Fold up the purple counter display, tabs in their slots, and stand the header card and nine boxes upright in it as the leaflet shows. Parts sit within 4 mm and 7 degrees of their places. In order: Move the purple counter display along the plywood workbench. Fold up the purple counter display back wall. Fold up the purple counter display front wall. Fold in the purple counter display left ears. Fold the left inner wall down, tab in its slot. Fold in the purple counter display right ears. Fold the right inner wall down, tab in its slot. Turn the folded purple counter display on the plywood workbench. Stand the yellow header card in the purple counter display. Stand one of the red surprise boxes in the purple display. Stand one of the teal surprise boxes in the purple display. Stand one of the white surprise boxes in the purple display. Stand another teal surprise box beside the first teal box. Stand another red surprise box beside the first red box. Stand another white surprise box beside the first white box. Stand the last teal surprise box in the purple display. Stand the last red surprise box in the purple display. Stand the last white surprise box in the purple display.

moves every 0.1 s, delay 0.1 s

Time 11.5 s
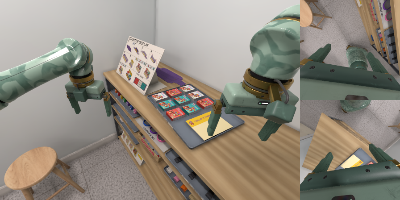C537 R553570309500600499401500511110e616524275 L449590351500600500599500487110e398550302 E507536

hold
R506503502500509501500 L500499499
R515508505499522502495
R522512508498533503500
R523513509498538503496
R521512509498540503500 L500500500
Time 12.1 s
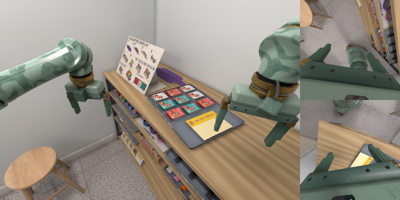C537 R559574312497600498411498545101e619528272 L449590351500600500599500487110e397550302 E507536

R519511509498540504497
R518511509498540504500
R517511509497541504497
R515510509496540505500
R515510510495540505497
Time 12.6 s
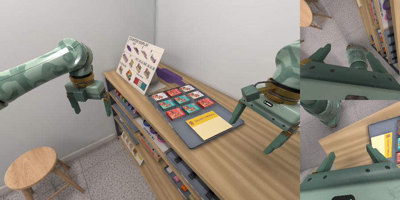C537 R569580317488599498466497594095e625536266 L449590351500600500599500487110e397550302 E507536

R514510509495540505500
R514510509494540505497
R513509509494540505500
R513509509493539504500
R512509509492539504500
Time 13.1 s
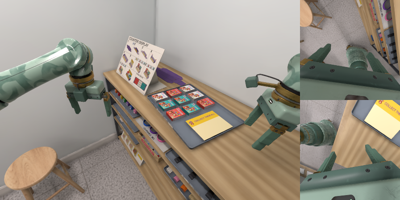C537 R577586322478598500538508592089e628543262 L449590351500600500599500487110e397550302 E507536

R512509510492540503495
R512509510491540503500
R512509509491539502500
R509507506493529501500
R504502503497513501500
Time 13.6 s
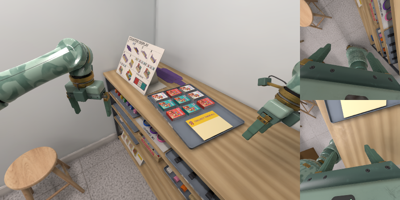C537 R583591327474597501588523542084e628548262 L449590351500600500599500487110e397550302 E507536

hold
hold
hold
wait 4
R505503503496516500497
R510507507492533500495
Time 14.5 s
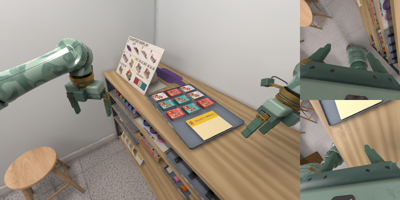C537 R584591328473596502590524536084e628548262 L449590351500600500599500487110e398550302 E507536

R511509509490539500500
R512509510490540500500
R512509510490539499500
R512508510490539498500
R512509510491539497500
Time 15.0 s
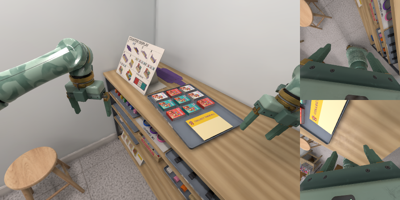C537 R590596332475597502592524468079e627551263 L449590351500600500599500487110e398550302 E507536

R512509510491540497500
R513509510492540497500
R513509511492539496500
R513509511493539496500
R513509511493540495500
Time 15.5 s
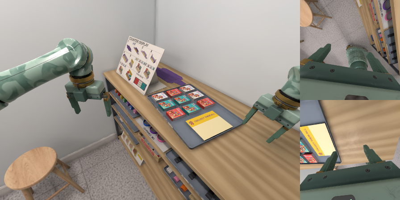C537 R596601338482598501546510412079e624554267 L449590351499600500599500487110e397550302 E507536

R514509511494540495500
R513509512495540495500
R514510513496541495500
R515510514497540495500
R516511515498540495500
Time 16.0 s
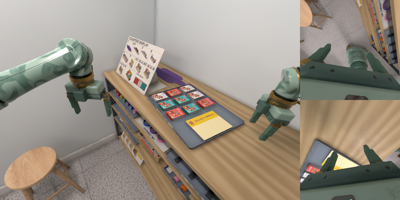C537 R604606345492600500474498403079e619556273 L449590351499600500599500487110e397550302 E507536

R516512516498540496500
R516512516499537497500
R515510514499532497500
R510506508500519497500
hold
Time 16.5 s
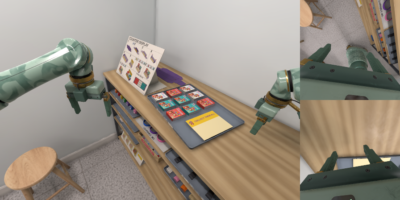C537 R612612353499600499418499443079e611558281 L449590351499600500599501487110e397550302 E507536

hold
hold
hold
hold
B502501500
B503502500
